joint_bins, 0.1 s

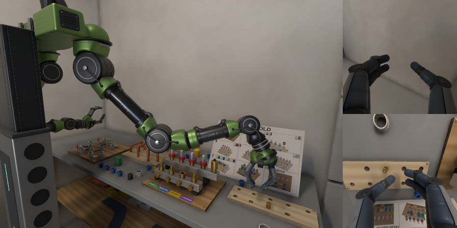R joints 62 38 69 -13 -74 -159, 365 -805 100, -2 7 -100, -11 99 7, 20, tips 0 -19 145, 12 18 147, -12 18 146. L joints 0 -50 142 2 -15 -2, 394 219 285, 88 0 47, 47 0 -88, 44, tips 0 31 145, 12 -30 147, -12 -30 147. Torso joints 645. Base. Camera -349 -887 481, 81 56 -17, 57 -82 0

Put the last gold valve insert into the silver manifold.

129 133 117 129 135 129 39 128 128 128 128 128 128 128 128 128 128 128 128 129 128 127 90 128 128 128 128 128 128 128 128 128 128 128 128 128
